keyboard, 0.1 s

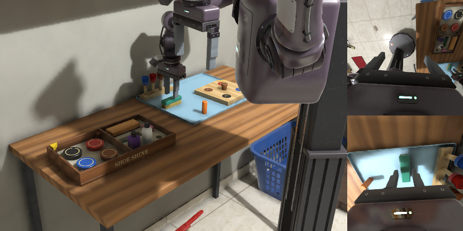R -3 672 1559, 0 100 0, -71 0 71, 37. L 51 315 940, 0 100 0, -56 0 83, 110. Base. Camera 734, 0 44 90, 100 -1 0

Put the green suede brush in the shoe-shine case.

R> f6 w1
